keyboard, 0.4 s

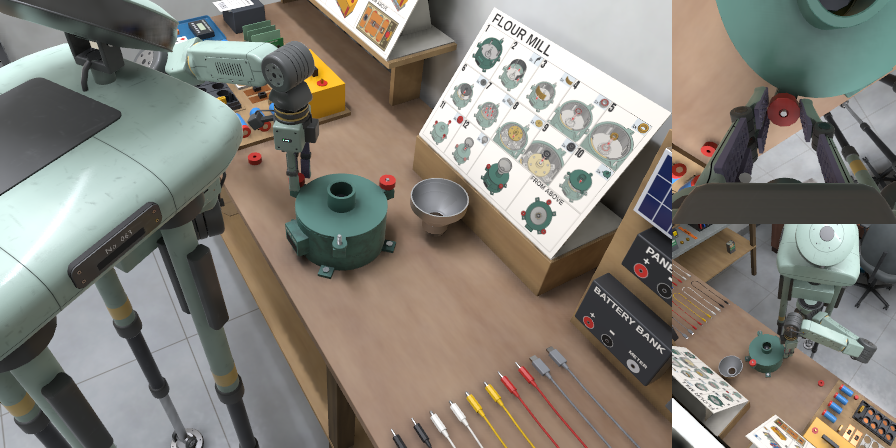R -83 729 851, 1 100 0, -21 0 -98, 32. Base. Camera 1651, 0 71 70, 100 0 0

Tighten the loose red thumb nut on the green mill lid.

> z10
